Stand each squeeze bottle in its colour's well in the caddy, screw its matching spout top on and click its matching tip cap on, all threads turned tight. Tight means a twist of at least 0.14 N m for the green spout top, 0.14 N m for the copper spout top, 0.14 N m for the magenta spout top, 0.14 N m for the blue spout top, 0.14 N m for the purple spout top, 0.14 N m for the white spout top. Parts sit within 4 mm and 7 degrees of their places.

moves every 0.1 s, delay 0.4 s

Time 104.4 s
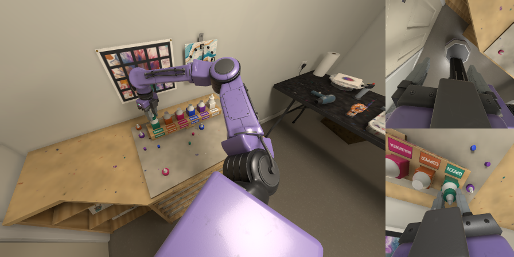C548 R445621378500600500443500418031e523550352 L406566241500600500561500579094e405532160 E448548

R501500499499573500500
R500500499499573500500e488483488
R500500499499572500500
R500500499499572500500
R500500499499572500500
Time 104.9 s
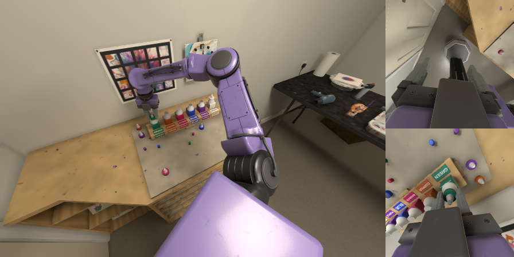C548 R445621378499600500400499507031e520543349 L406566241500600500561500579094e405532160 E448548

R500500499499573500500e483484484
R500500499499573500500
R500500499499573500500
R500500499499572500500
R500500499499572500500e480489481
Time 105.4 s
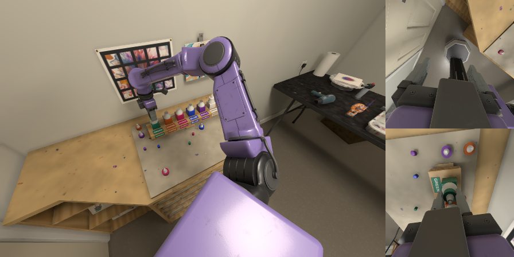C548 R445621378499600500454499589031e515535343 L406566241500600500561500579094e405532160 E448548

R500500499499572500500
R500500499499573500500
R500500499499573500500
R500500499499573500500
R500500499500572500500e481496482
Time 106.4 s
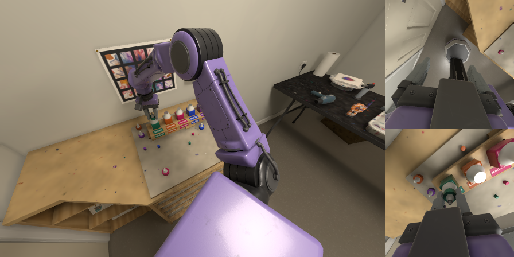C548 R445621378500600500600500498031e499526327 L406566241500600500561500579094e405532160 E448548

R500500499500528500512
hold
hold
hold
R500500501
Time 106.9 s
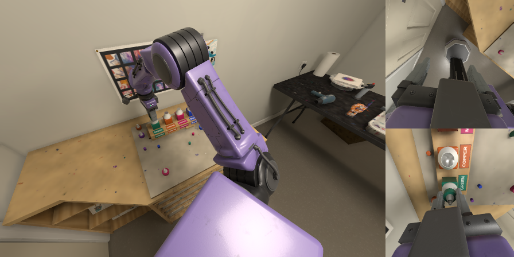C548 R445621378500600500561500421031e491526320 L406566241500600500561500579094e405532160 E448548

hold
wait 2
R500500500500477500500
R500500500500454500500
R500500500500435500500
R501499500500429500500
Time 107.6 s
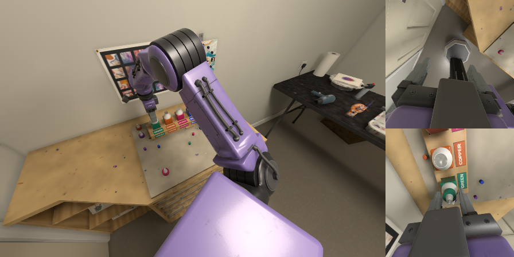C548 R445621378500600500548500412043e490527319 L406566241500600500561500579094e405532160 E448548

R501500500500428500500
R501500500500428500500
R500500500500428500500e523504522
R500499500500428500500
R500499500500428500500
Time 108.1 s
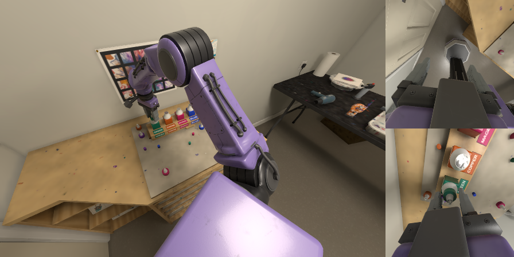C548 R445621378500600500589500454043e495526323 L406566241500600500561500579094e405532160 E448548

R500500501500428500500
R500500500500427500500
R500500500500427500500
R500500500500427500500e521514520
R500500500501428500500
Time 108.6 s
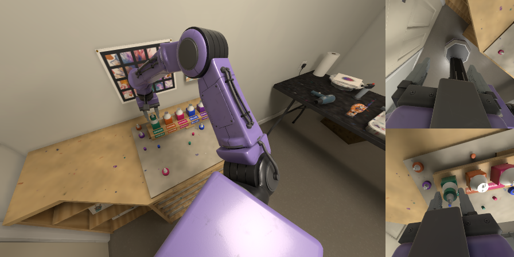C548 R445621378500600500586500552043e504528332 L406566241500600500561500579094e405532160 E448548

R500500501501428500500
R500500500500428500500
R500500500500428500500e516519517
R500499500500428500500
R500500500500428500500
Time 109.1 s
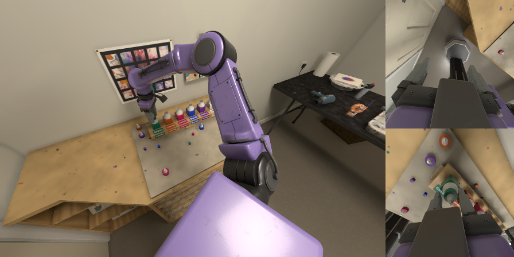C548 R445621378500600500509500600043e512533340 L406567241500600500561500579094e405532160 E448548

R500500500500428500500
R500500500500428500500e511520513
R500500500501427500500
R500500501501427500500
R501500500501431500500
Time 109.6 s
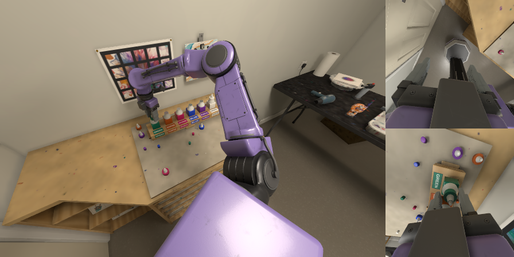C548 R445621378500600500414500551043e518540347 L406566241500600500561500579094e405532160 E448548

R501500500500451500500
R500500500500473500500
hold
R500500500500497500460
R500500500500500500460
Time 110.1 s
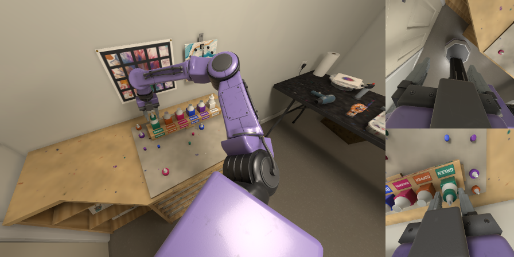C548 R445621378500600500412500453043e522547351 L406566241500600500561500579094e405532160 E448548

R500500500500500500469
hold
hold
hold
R500500499500523500500e499497498
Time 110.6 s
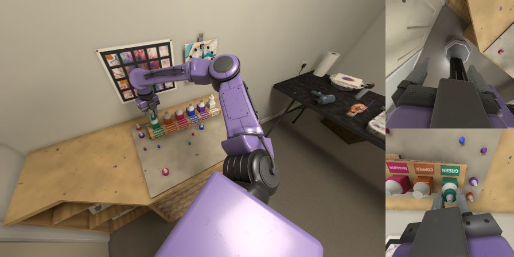C548 R445621378500600500425500433031e523549352 L406566241500600500561500579094e405532160 E448548

R500500499500547500500
R500500499500566500500
R500500500500572500500
R500500500500573500500e491483490
R500500500500573500500
R500500499500573500500
R500500499500574500500
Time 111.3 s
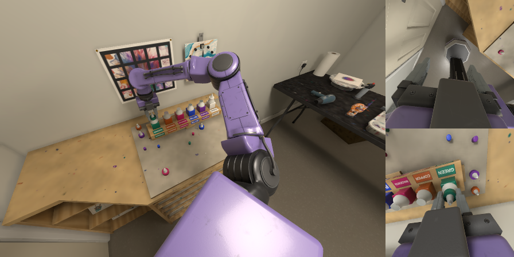C548 R445621378500600500405500467031e521546350 L406566241500600500561500579094e405532160 E448548

R500500499500574500500
R500500500500574501500e486484486
R500500500499573501500
R500501500499573501500
R500501499499573500500
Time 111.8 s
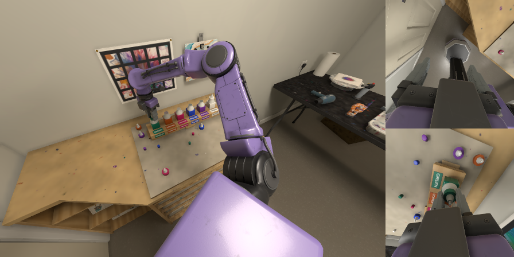C548 R445621378500600501424500565031e517538345 L406566241500600500561500579094e405532160 E448548

R500501499500574500500
R500501499500574500500
R500501499500574500500e481490481
R500501499500573500500
R500501499499573500500
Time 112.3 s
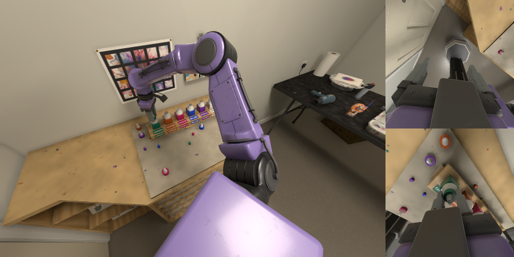C548 R445622378500600500517500598031e510532339 L406566241500600500561500579094e405532160 E448548

R500501499500573500500
R500501499500574500500
R500501499500574500500
R500501499500574500500
R500501499500573500500
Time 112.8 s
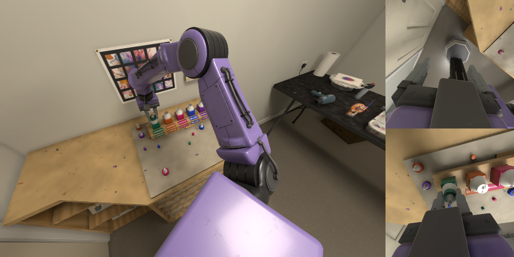C548 R445622378500600500594500534031e502527330 L406566241500600500561500579094e404532160 E448548

R500501499500569500500
R500500499500550500500
R500500499500528500512
hold
hold
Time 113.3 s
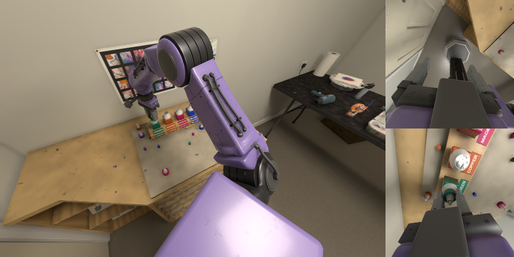C548 R445622378500600500583500444031e493526322 L406566241500600500561500579094e405532160 E448548

hold
hold
hold
R500500500500478500500
R500500500500457500500
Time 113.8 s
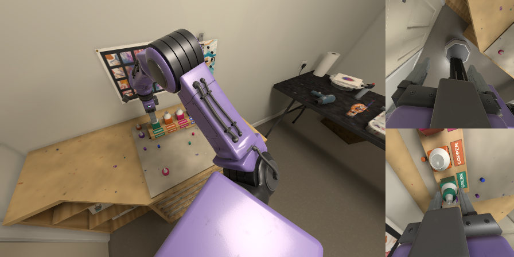C548 R445622378500600500541500409043e489527318 L406566241500600500561500579094e405532160 E448548

R500500500500440500500
R500500500500434500500e521499520
R500500500500432500500
R500500500500432500500
R500500500500432500500
R500500500500436500500
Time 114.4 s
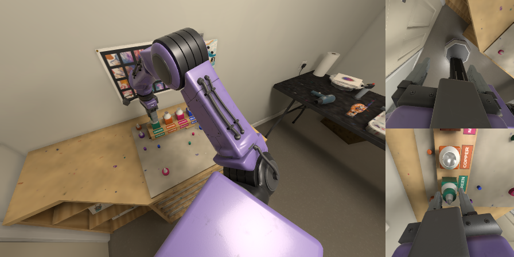C548 R445622378500600500571500430043e492526321 L406566241500600500561500579094e405532160 E448548

R500499500500453500500
hold
hold
R500500500500498500460
R500500500500500500460
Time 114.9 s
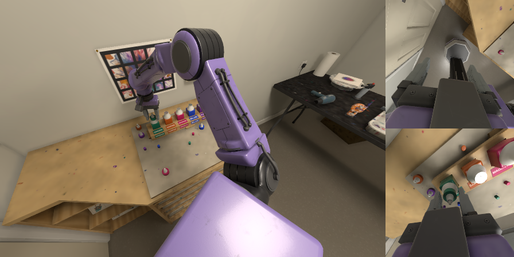C548 R445622378500600500598500518043e501527329 L406566241500600500561500579094e405532160 E448548

R500500500500500500469
hold
hold
hold
R500501500500522500500
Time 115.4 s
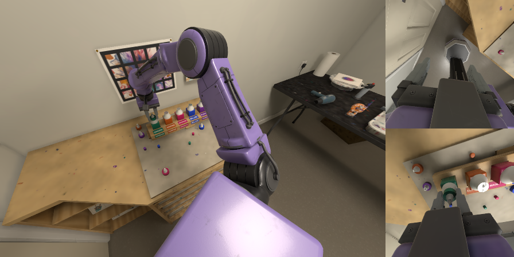C548 R445622378500600500592500540031e503527331 L406566241500600500561500579094e405532160 E448548

R500501500500544500500
R500501500500562500500
R500501500500568500500
R500501500500570499500e480499482
R500501500500570500500
R500501500500570500500
R501501499500570500500
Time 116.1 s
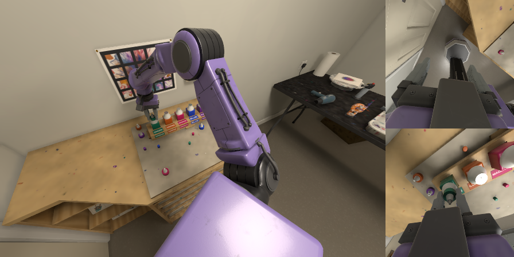C548 R444622378499600500600501503031e499527328 L406566241500600500561500579094e404532160 E448548

R501501499499570500500
R501501499499566500500
R500501499499548500500
hold
hold
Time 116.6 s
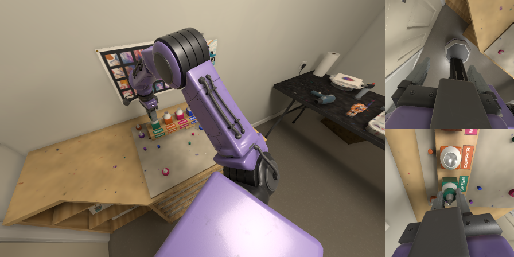C548 R444622378500600501558501418031e491527320 L406566241500600500561500579094e405532160 E448548

hold
hold
hold
R501501498499502500514
hold
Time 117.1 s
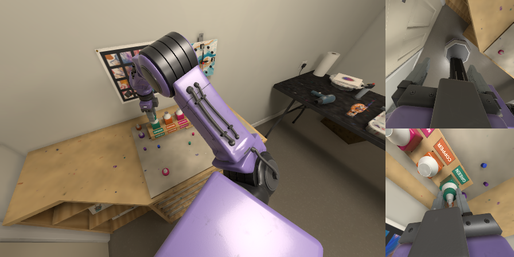C548 R444622378500600501501501400031e487528316 L406566241500600500561500579094e405532160 E448548

R501500499500501500500
hold
hold
hold
R498487500500483500500
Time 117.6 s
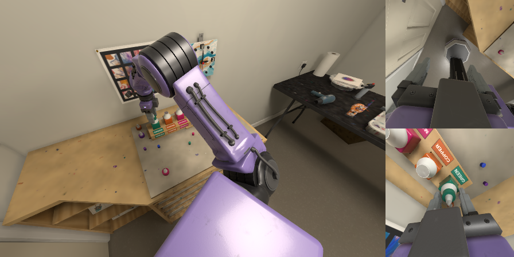C548 R445622378500600500499500400045e486528316 L406566241500600500561500579094e405532160 E448548

R495474501500465500500
R488463502500447500500
R480461503500438500500
R469470505500433499500
R460483507500431499500
R457503508500431500500
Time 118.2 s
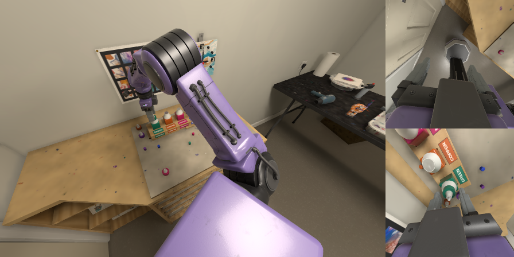C548 R444618378500600500521500402045e488527316 L406566241500600500561500579094e405532160 E448548

R458518508500431500500
R463531507500431500500
R469538505500431500500
R476544504500431501500
R480547503500432501500
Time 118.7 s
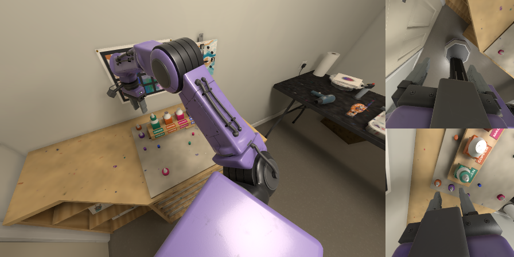C548 R430610380500600500592500460045e490531324 L406566241500600500561500579094e405532160 E448548

R486546502500435501500
R490542501500442500500
R495529501500460500500
hold
hold
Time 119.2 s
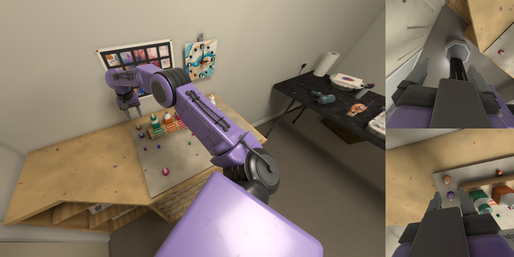C548 R419626382500600500584500554045e483548332 L406566241500600500561500579094e405532160 E448548

hold
hold
hold
R499512500
R499524500
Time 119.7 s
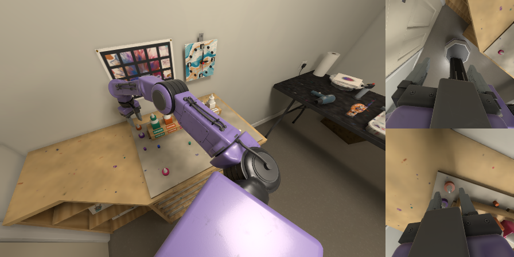C548 R417635382500600500553500585045e481557334 L406566241500600500561500579094e405532160 E448548

R500532500
R500530500
R500522500
R500513500
hold
hold
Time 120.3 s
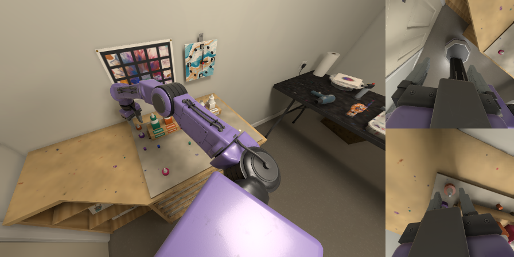C548 R417641382500600500553500585045e480561334 L406566241500600500561500579094e405532160 E448548

hold
R500500500500500500460
R500500500500500500460
R500500500500500501460
hold
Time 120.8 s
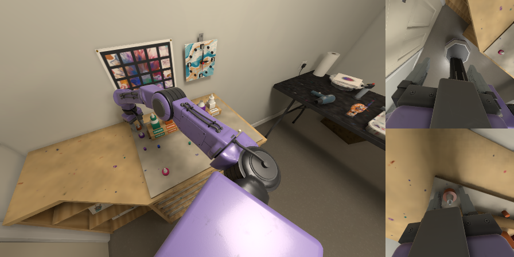C548 R417647382500600500553500585045e480564335 L406566241500600500561500579094e405532160 E448548

hold
hold
hold
R500488500500493500500
R500476500500484500500
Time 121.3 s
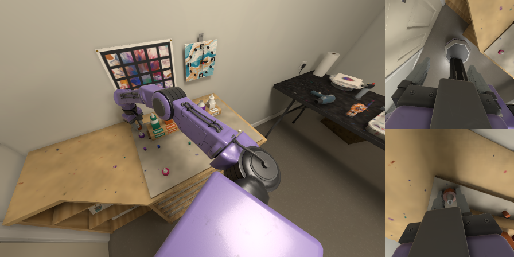C548 R417647382500600500553500585031e480564335 L406566241500600500561500579094e405532160 E448548

R502464500500466500500
R506459500500450499500
R510455501500438499500
R513454501500433499500
R517455502500431500500
R521458502500430500500e533473512
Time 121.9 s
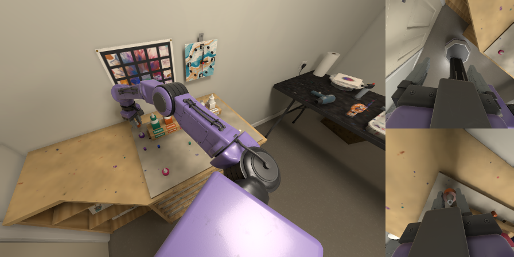C548 R417639382499600500533500594031e481560335 L406566241500600500561500579094e405532160 E448548

R527460502500430500500
R531463503500429500500
R535466504500429500500
R537471504500429499500
R540476504500430499500
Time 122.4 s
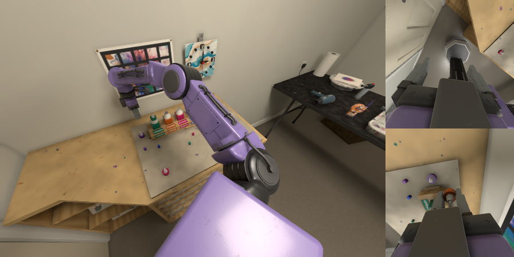C548 R423621383500600500442500582031e490548338 L406566241500600500561500579094e405532160 E448548

R543481504500430499500
R546488505500430500500e554504517
R547495505500430500500e554512518
R546505505500430499500e552519517
R542514505500431499500
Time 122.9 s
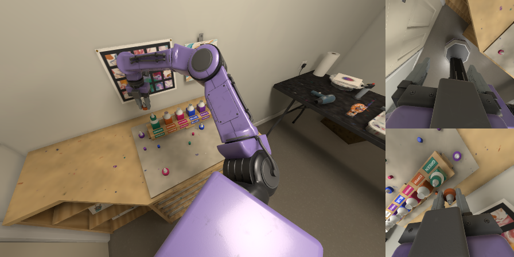C548 R438608384500600500400500495031e508540344 L406566241500600500561500579094e405532160 E448548

R533521504500438499500
R523524502499447499500
R514519501500463499500
R508514501500476499500
R503507500500488500500
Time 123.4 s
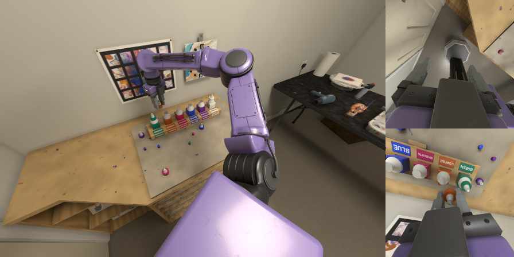C548 R456609386500600500449500414031e530544350 L406566241500600500561500579094e404532160 E448548

hold
hold
R500500500
hold
hold
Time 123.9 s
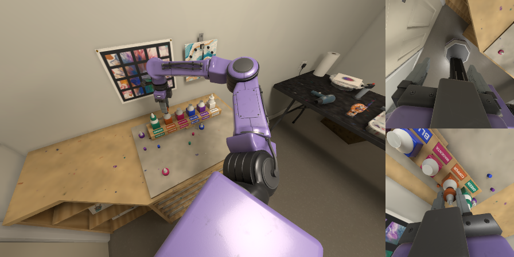C548 R461615387501600500491500400031e537551353 L406566241500600500561500579094e405532160 E448548

R500504500
R500508499
R501512499
R501513500
R500512500
R500510500
R500507500
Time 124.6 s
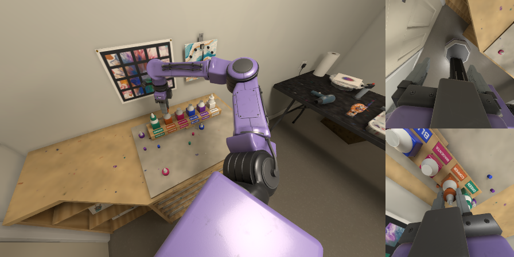C548 R461617387501600500491500400031e537551353 L406566241500600500561500579094e405532160 E448548

R500504500
hold
hold
hold
R500503500500523500500
